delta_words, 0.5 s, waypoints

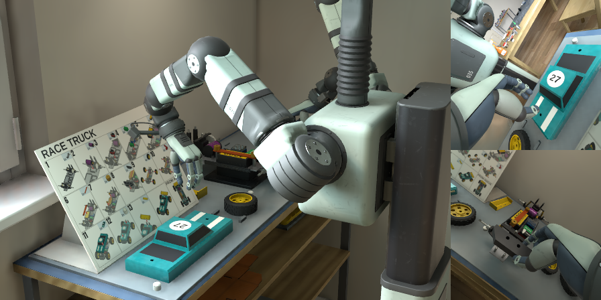R 184 623 1781, -14 96 -25, -88 0 48, 13, tips 13 21 104, 13 56 105, 6 37 53, -9 36 47. L -103 622 1470, 1 100 1, -72 -1 69, 24, tips 13 -21 104, 20 -57 106, 5 -57 106, -9 -34 55. Base. Camera 772, 0 35 94, 100 1 0

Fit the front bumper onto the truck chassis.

R left 3 down 40 near 10 tipaway 0 close 13t502521494i503481493m500500500r500500500 L right 0 open 1t501500500i500499500m500499499r500500500 B500500500
